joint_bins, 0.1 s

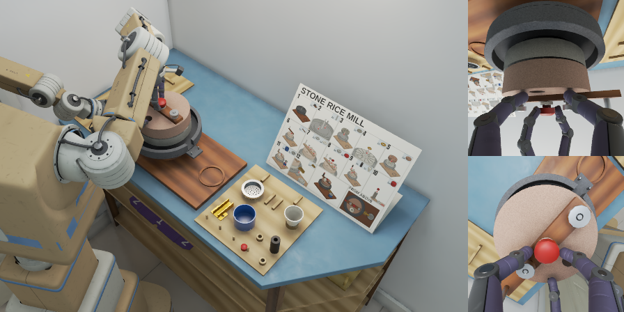R joints 103 1 -132 49 -65 36 -45, 513 -198 224, -1 0 -100, -99 -12 1, 37, tips 0 -27 146, 0 27 146. L joints 83 -6 -117 83 -14 -36 24, 461 -145 200, 56 -60 -58, 73 68 0, 50, tips 0 34 146, 0 -33 147. Torso joints 592. Base. Camera -493 -644 1229, 63 13 -77, 20 -98 0

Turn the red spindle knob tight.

125 130 135 124 121 125 93 57 128 129 128 128 128 128 128 128 128 128 128 128 128 107 128 128 127 128 128 128 129 128 128 128
